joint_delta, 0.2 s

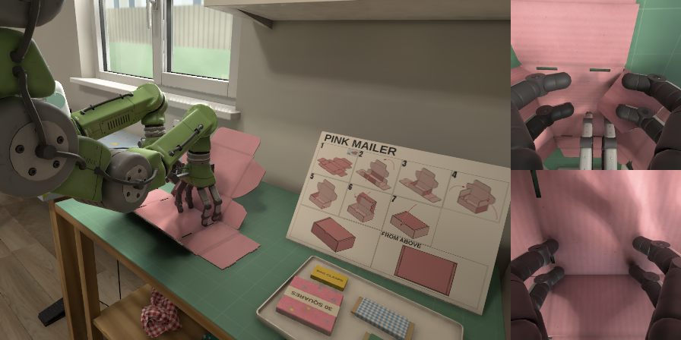R joints -23 1 45 59 132 131 64, 499 -22 17, 1 0 -100, -2 100 0, 80, tips 18 -48 147, 18 48 146, -18 48 146, -18 -48 147. L joints -2 -12 59 62 65 -138 -121, 491 129 49, 0 -21 -98, 100 0 0, 48, tips 19 32 131, 18 -32 130, -18 -32 131, -18 30 130. Torso joints 638. Base. Camera 8 -584 417, 75 57 -33, 63 -77 9

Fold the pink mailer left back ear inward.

R499500484498510482507503t500499500i500503501m500500500r500500502 L483533475482482524497500t500500500i500500500m500500500r500501501 T499 B500500500
